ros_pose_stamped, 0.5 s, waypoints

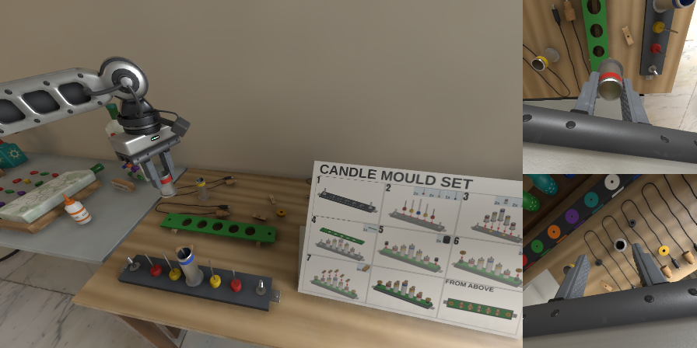R 503 -632 1006, 40 -11 -91, -28 -96 -1, 57. L 380 347 991, 1 0 -100, -99 14 -1, 29. Base. Camera 124 27 1245, 78 25 -58, 30 -95 0
right_pose: {position: {x: 0.5030, y: -0.6323, z: 1.0063}, orientation: {x: 0.967, y: -0.141, z: 0.211, w: 0.026}}
right_gripper: {position: 0.0575}
left_pose: {position: {x: 0.3798, y: 0.3473, z: 0.9912}, orientation: {x: -0.655, y: 0.756, z: -0.001, w: 0.003}}
left_gripper: {position: 0.0288}
base: {forward: 0.0000, left: 0.0000, turn_left: 0.000}

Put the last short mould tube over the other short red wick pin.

right_pose: {position: {x: 0.5093, y: -0.6485, z: 0.9188}, orientation: {x: 0.959, y: -0.173, z: 0.218, w: 0.041}}
right_gripper: {position: 0.0605}
left_gripper: {position: 0.0188}
